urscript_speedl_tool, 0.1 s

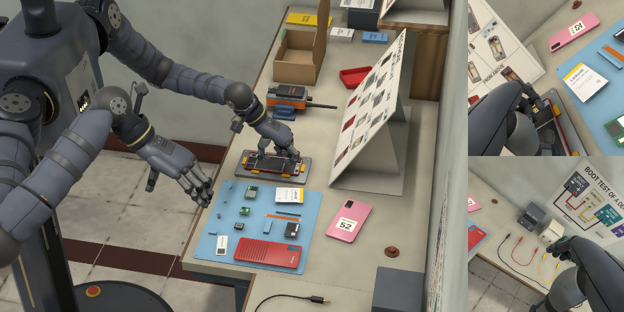R -144 973 1154, 0 100 0, 97 0 -23, 96, tips 15 -12 123, 21 106 124, 4 106 125, -13 107 122, -28 104 102. L 68 1299 1642, 0 100 0, -97 0 24, 20, tips 17 -23 107, 17 -72 108, 6 -44 74, -10 -40 66, -22 -39 60. Base. Camera 1339, -2 61 79, 100 4 0

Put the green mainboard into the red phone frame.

speedl(in_tool([0.000, 0.000, 0.000, 0.00, 0.00, 0.00]), a=5) # right
rq_move(0) # right
set_thumb([0.000, 0.000, 0.000]) # right
set_index([0.000, 0.000, 0.000]) # right
set_middle([0.000, 0.000, 0.000]) # right
set_ring([0.000, 0.000, 0.000]) # right
set_little([0.000, 0.000, 0.000]) # right
speedl(in_tool([0.163, 0.104, 0.006, 0.00, 0.00, 0.00]), a=5) # left
rq_move(203) # left
set_thumb([0.000, 0.000, 0.000]) # left
set_index([0.000, 0.000, 0.000]) # left
set_middle([0.000, 0.000, 0.000]) # left
set_ring([0.000, 0.000, 0.000]) # left
set_little([0.000, 0.000, 0.000]) # left
set_base([0.000, 0.000, 0.00])
